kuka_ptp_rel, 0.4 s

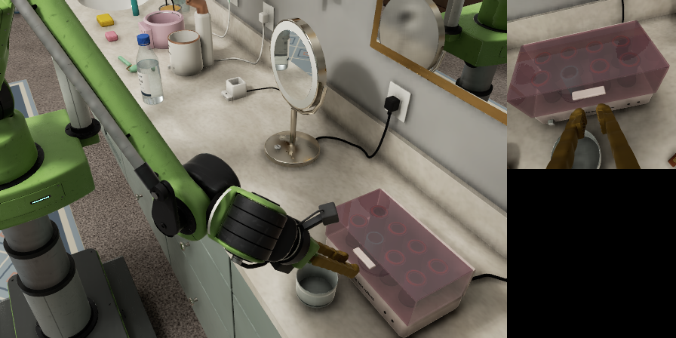R joints -27 39 137 42 70 -71, 699 521 111, 1 70 -71, 100 0 0, 14. Torso joints 284. Camera 1092 135 758, -68 36 -63, 48 88 -1

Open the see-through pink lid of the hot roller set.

PTP_REL {A1 -1.58, A2 2.29, A3 0.73, A4 -0.42, A5 -1.06, A6 1.24}
